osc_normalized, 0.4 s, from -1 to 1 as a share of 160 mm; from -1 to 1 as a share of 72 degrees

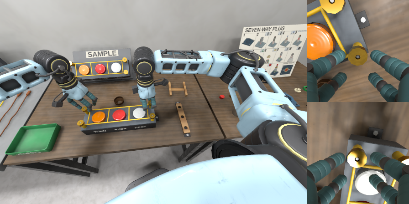R 417 -131 94, 0 0 -100, -99 13 0, 33, tips 18 -25 131, 19 25 131, -19 24 131, -19 -24 131. L 520 125 94, 0 0 -100, 65 76 0, 33, tips 19 24 131, 19 -25 131, -19 -24 131, -19 24 131. Base. Camera 122 -31 524, 54 -24 -80, -41 -91 0

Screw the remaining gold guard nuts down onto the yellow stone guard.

[-0.077, -0.043, 0.002, 0.001, -0.001, 0.615, 0.62, 0.001, 0.017, 0.005, 0.000, -0.026, 0.006, 0.000, -0.028, 0.005, 0.000, 0.027, 0.005, 0.007, 0.086, 0.000, 0.000, 0.001, 0.613, 0.86, 0.000, -0.034, 0.004, 0.000, 0.027, 0.005, 0.000, 0.024, 0.003, 0.000, -0.031, 0.004, 0.000, 0.000, 0.000]
